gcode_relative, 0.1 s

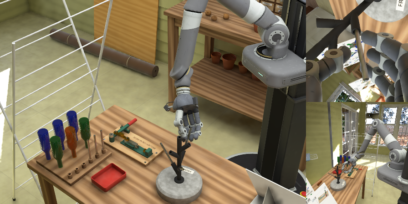R 570 186 230, 24 73 -63, -77 -26 -59, 25, tips 0 -22 176, 30 15 177, 0 26 179, -30 17 177. Base. Camera 1199 1436 1388, -29 -76 -58, -93 38 -3

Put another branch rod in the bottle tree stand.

G91 G1 X-2.4 Y-1.6 Z3.0 A0.0 B0.0 C0.0 S34.6
M100 (middle) 0.0 -2.2 0.0
